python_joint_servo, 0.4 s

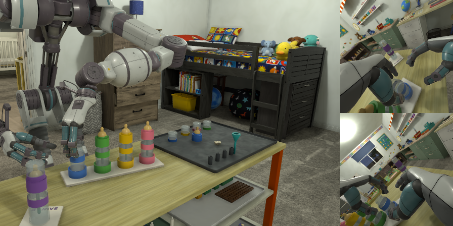R joints 28 75 -68 121 110 50 30, 506 -297 97, 64 73 -25, 75 -66 -1, 72, tips 22 12 153, 29 105 154, 6 104 154. L joints 91 16 -98 106 39 -58 54, 568 -226 112, 0 0 -100, -66 75 0, 62, tips 22 -16 153, 30 -98 155, 6 -99 155. Torso joints 501. Base. Camera 1442 -705 509, -66 70 -27, 72 69 4
right.servo_j([0.484, 1.317, -1.185, 2.104, 1.922, 0.877, 0.519])
right.gripper.move(0.072)
right.move_thumb(0.022, 0.012, 0.153)
right.move_index(0.029, 0.105, 0.154)
right.move_middle(0.006, 0.104, 0.154)
left.servo_j([1.584, 0.282, -1.718, 1.843, 0.676, -1.004, 0.948])
left.gripper.move(0.062)
left.move_thumb(0.022, -0.016, 0.153)
left.move_index(0.030, -0.098, 0.155)
left.move_middle(0.006, -0.099, 0.155)
torso.move(0.501)
base.move(0.000, 0.000, 0.000)

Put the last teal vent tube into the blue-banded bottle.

right.servo_j([0.484, 1.317, -1.185, 2.107, 1.925, 0.877, 0.515])
right.move_thumb(0.021, 0.012, 0.153)
right.move_index(0.029, 0.104, 0.154)
right.move_middle(0.006, 0.105, 0.154)
left.servo_j([1.685, 0.382, -1.670, 1.952, 0.787, -1.047, 0.930])
left.gripper.move(0.063)
left.move_thumb(0.022, -0.017, 0.153)
left.move_index(0.030, -0.100, 0.155)
left.move_middle(0.006, -0.100, 0.155)
